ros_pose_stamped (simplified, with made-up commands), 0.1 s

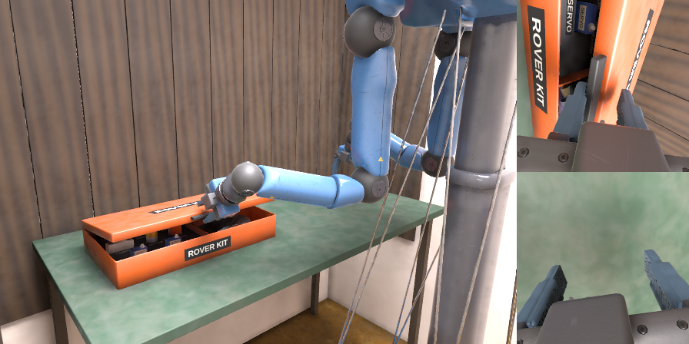R 445 -209 112, 24 0 -97, 97 0 24, 94. L 375 480 143, 82 0 -58, 58 0 82, 38. Base. Camera -462 990 492, 75 -62 -24, -64 -77 1
right_pose: {position: {x: 0.4454, y: -0.2085, z: 0.1118}, orientation: {x: 0.702, y: 0.702, z: 0.086, w: 0.085}}
right_gripper: {position: 0.0939}
left_pose: {position: {x: 0.3750, y: 0.4803, z: 0.1428}, orientation: {x: 0.629, y: 0.626, z: 0.325, w: 0.326}}
left_gripper: {position: 0.0381}
base: {forward: 0.0000, left: 0.0000, turn_left: 0.000}

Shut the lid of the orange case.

right_pose: {position: {x: 0.4455, y: -0.2086, z: 0.1117}, orientation: {x: 0.702, y: 0.702, z: 0.086, w: 0.085}}
left_pose: {position: {x: 0.3722, y: 0.4798, z: 0.1354}, orientation: {x: 0.629, y: 0.624, z: 0.328, w: 0.328}}
left_gripper: {position: 0.0379}
base: {forward: 0.0001, left: 0.0000, turn_left: 0.000}
